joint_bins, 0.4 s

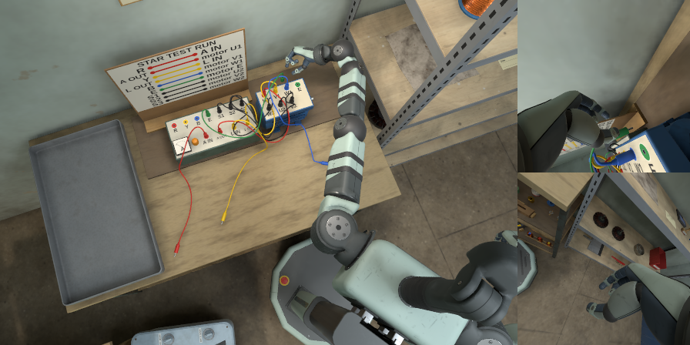R joints 118 65 54 127 58 6 -62, 383 -256 972, -28 -17 -94, 81 49 -33, 17, tips 13 18 104, 13 60 105, 5 36 63, -8 34 56. L joints 84 19 -38 20 38 -66 9, 495 617 1003, -63 21 -75, -27 -96 -5, 11, tips 13 -23 104, 13 -56 105, 5 -37 63, -9 -33 56. Torso joints 812. Base. Camera -114 304 2268, 19 14 -97, 59 -81 0

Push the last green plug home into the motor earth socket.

128 128 128 128 128 128 128 55 128 128 128 128 128 128 128 128 128 128 128 128 127 128 128 128 126 129 131 36 128 128 128 128 128 128 128 128 128 128 128 128 128 128 128 128
